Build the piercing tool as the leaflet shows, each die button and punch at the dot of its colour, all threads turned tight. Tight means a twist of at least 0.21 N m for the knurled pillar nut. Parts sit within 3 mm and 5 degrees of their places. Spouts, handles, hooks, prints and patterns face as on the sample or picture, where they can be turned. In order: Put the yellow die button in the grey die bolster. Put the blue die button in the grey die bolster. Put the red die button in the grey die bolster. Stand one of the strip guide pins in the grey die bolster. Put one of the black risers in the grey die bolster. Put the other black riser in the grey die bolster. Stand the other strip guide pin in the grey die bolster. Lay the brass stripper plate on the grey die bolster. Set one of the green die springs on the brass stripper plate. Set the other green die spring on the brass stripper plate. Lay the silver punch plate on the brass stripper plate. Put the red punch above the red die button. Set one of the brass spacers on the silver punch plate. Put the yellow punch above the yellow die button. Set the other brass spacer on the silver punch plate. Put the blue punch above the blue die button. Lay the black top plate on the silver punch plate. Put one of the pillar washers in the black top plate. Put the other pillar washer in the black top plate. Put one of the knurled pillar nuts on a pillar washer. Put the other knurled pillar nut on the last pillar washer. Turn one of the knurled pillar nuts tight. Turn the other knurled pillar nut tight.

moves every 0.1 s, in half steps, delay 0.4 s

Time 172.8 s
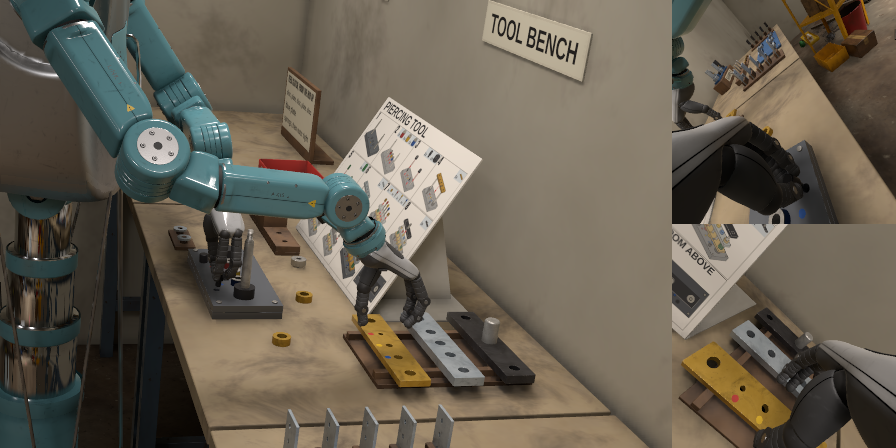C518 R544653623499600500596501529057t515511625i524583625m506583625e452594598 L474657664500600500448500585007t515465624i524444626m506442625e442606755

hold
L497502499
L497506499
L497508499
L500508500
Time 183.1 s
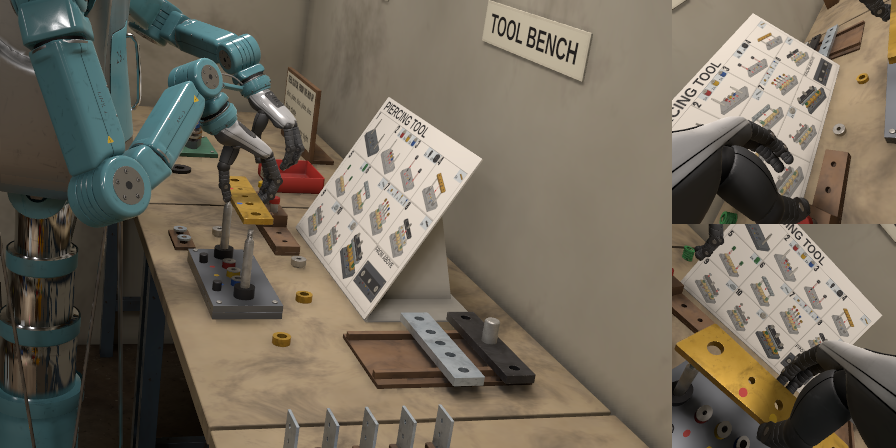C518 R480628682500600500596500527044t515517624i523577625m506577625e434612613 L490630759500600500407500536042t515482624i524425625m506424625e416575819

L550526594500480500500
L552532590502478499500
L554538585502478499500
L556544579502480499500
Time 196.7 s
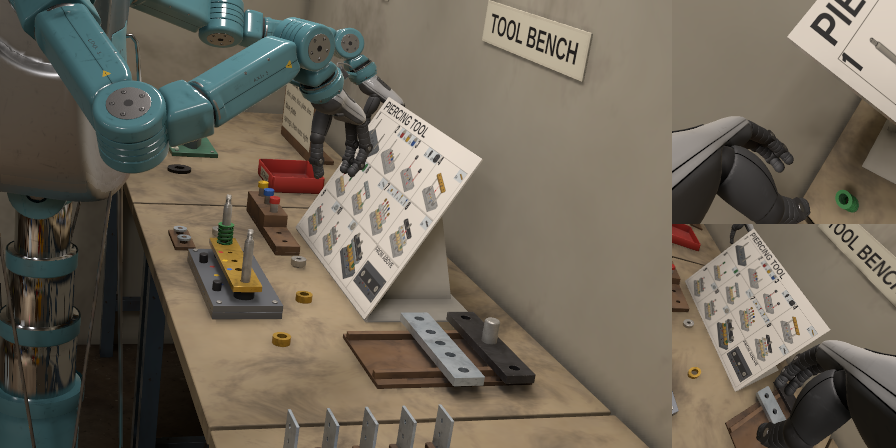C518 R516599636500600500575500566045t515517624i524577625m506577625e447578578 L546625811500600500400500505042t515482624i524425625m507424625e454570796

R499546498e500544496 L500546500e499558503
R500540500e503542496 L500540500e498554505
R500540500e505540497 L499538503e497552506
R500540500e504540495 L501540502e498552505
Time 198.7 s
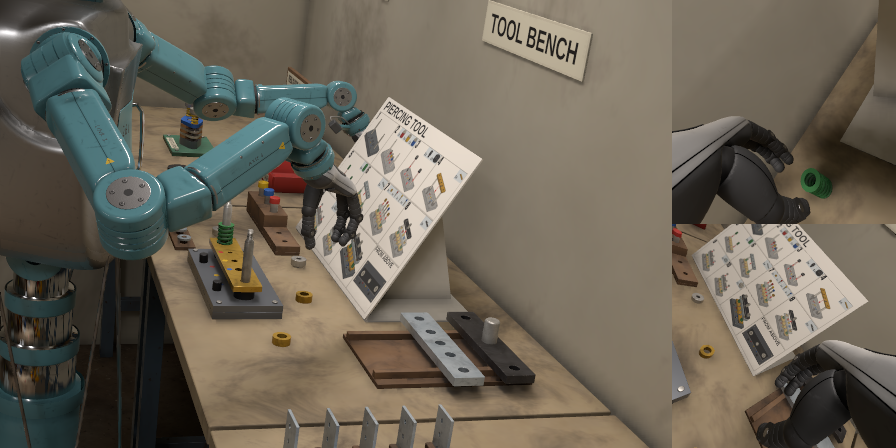C518 R516628636500600500575500566045t515517624i524577625m506577625e449607576 L546654811500600500400500505042t515482624i524425625m507424625e453609798

L501520497t500496500i500505500m500505500
L500508500t500496500i500505500m500505500
Lt500496500i500505500m500505500
Lt500499500i500501500m500501500
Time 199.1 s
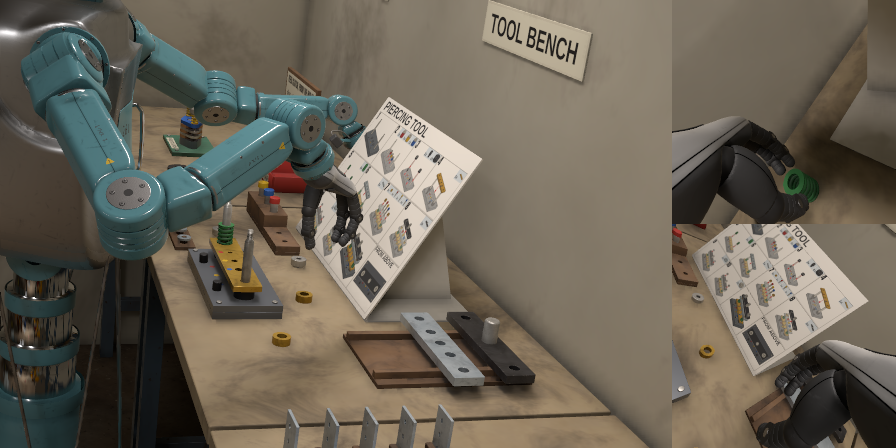C518 R516628636500600500575500566045t515517624i524577625m506577625e449607576 L547662808500600500400500504032t515477624i524430625m507429625e454611795

Lt500494499i500502499m499502499
Lt501489497i499504498m499504498
Lt501486496i499506498m500506497
hold
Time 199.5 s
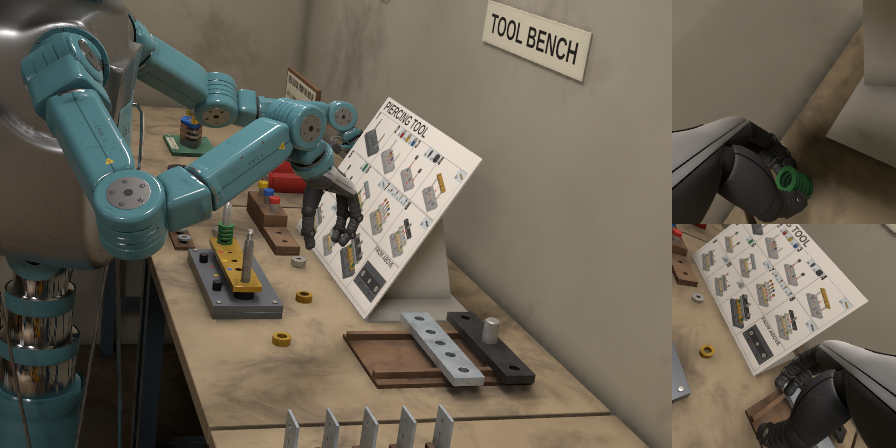C518 R516628636500600500575500566045t515517624i524577625m506577625e449607576 L548664808500600500400500504025t515475625i524435626m507435626e454611795

Rt500499500i500501500m500501500 Li499507499m500507498
R502504490500504500500t500493500i500507500m500507500 L492484502
R500508475500510500500 L480464504500502500500i499507498
R500512457500520500500 L459442504499508498500
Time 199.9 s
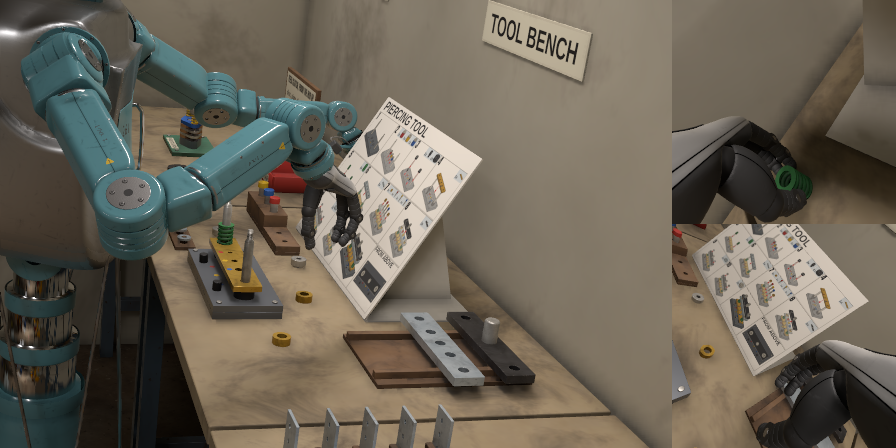C518 R516628636500600500575500566045t515517624i524577625m506577625e449607576 L547665808500600500400500504022t516473624i524435625m506435625e454611795

R502514444500528500500m500501500 L437428497500512500500
R503516437499532498500 L426422485500514500500
R502518436499534498500 L424426468500518500500
R504520435500534500500 L425432452498520501500
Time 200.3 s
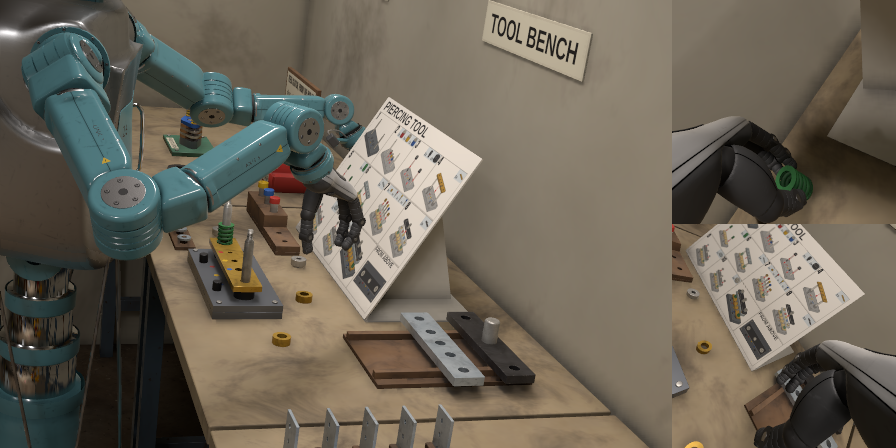C518 R516629633500600500578500562056t515511624i524583625m506583625e448607574 L545660808500600500400500505022t516473624i524436625m506435625e452612797

R504520435500534500500 L426438442498520501500
R503520433500536500500 L429444431499518503500
R501520434500536500500 L434450422499518503500
R503522437498534501500 L437456416498520501500
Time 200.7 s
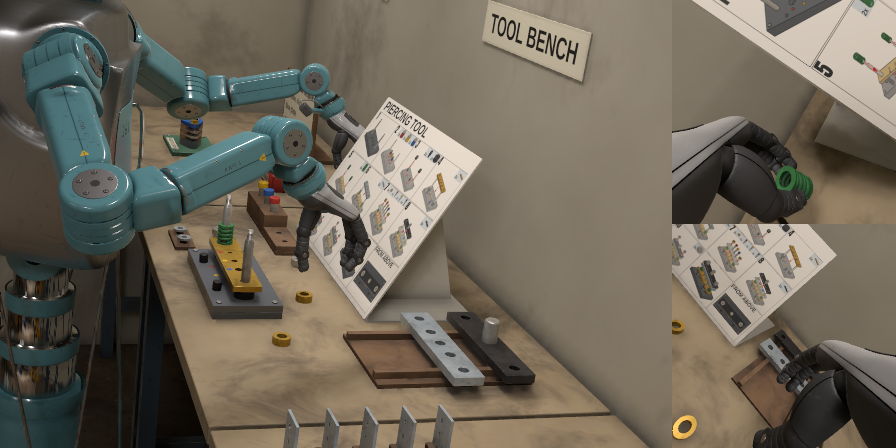C518 R517633620500600500591500542058t515510624i524583625m506583625e440604569 L529644804501600501401501517022t516473624i524436625m506435625e437613808

R503522442498530501500 L439460410498520501500
R502518452499522498500 L441464407498520501500
R501516463499512498500 L447468404498518501500
R502510478 L450472402498518501500
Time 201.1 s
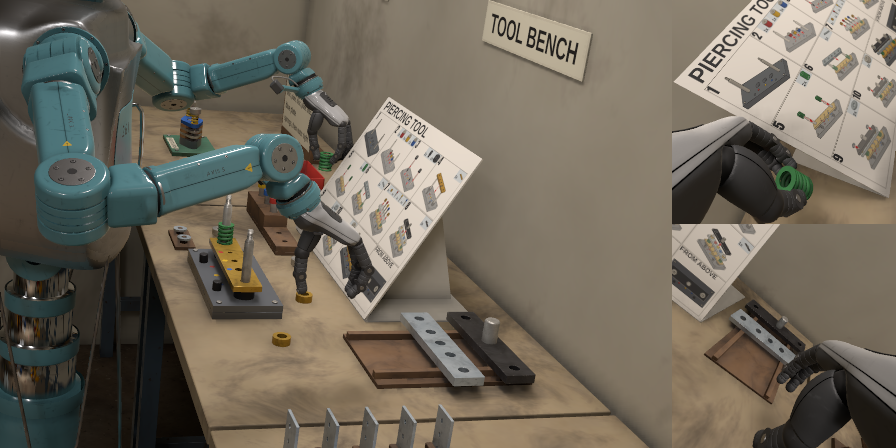C518 R518637605500600501599500517058t515510624i524583625m506583625e433600564 L515632788501600501405500530022t516473624i524436625m506435625e428611814

R502504490 L454476400498520501500
L455478397498520501500
L458480395498518501500
L460484394499518503500
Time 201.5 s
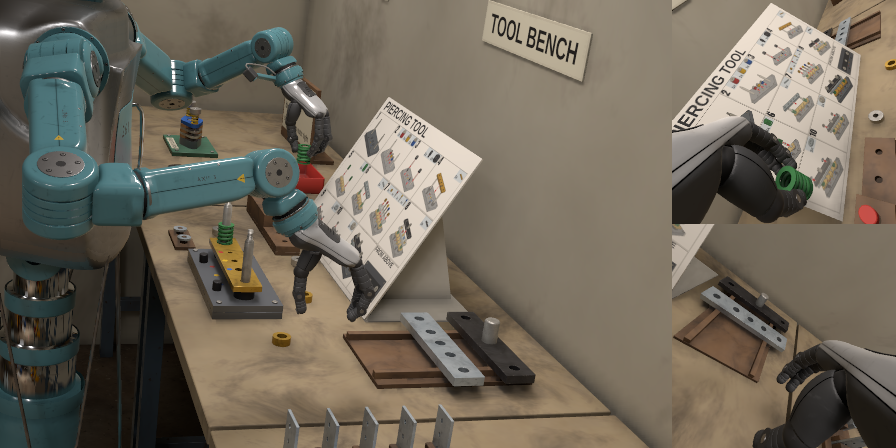C518 R518641596500600500600500503058t515510624i524583625m506583625e429598563 L503625768501600501410500543022t516473624i524436625m506435625e428610814

L464486394499520503500
L466488393500520500500
L470490392500518500500
L471494389498518501500e562498429
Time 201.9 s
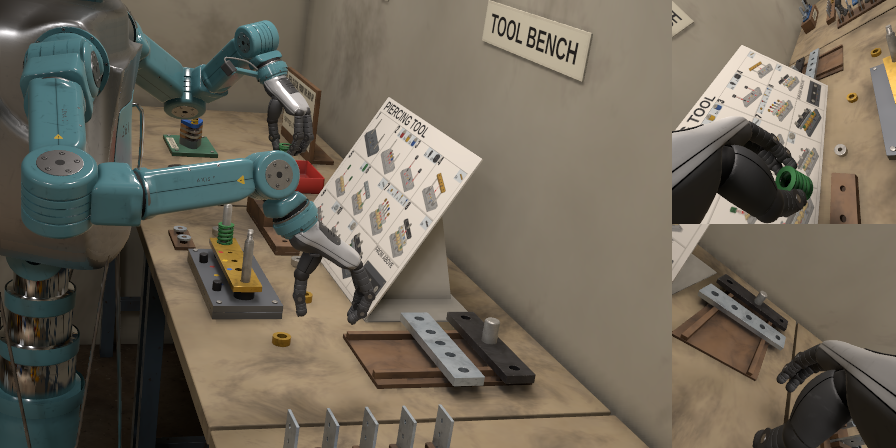C518 R518641595500600500600500503058t515510624i524583625m506583625e429598562 L494621746501600500416500555022t516473624i524436625m506435625e436613809

L475496389498520501500e557490429
L479500391498520501500e553494420
L482502389499518498500e545500410
L486504388499518498500
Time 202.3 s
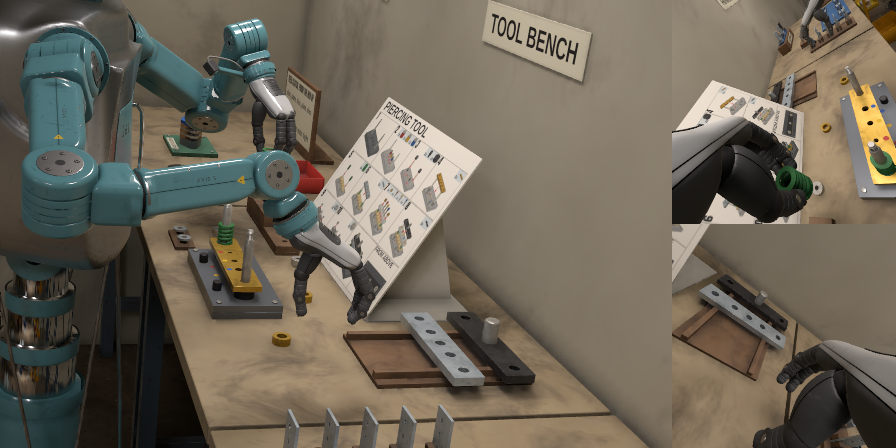C518 R518641595500600500600500503058t515510624i524583625m506583625e429598562 L487619723500600501425500566022t516473624i524436625m506435625e451615795

L490506388498518501500e533490412
L496510389498518501500e536468431
L502512388497518499500e535454438
L509516393497514499500e523466431
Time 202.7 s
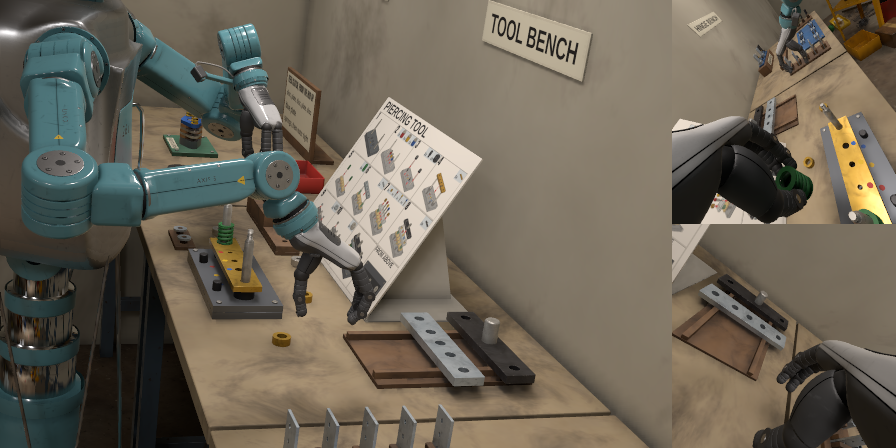C518 R518641596500600500600500503058t515510624i524583625m506583625e429598562 L483619699500600501435500576022t516473624i524436625m506435625e463614778

L515520399498508501500e510484425
L513522423498504501500
L510522451
L507518478
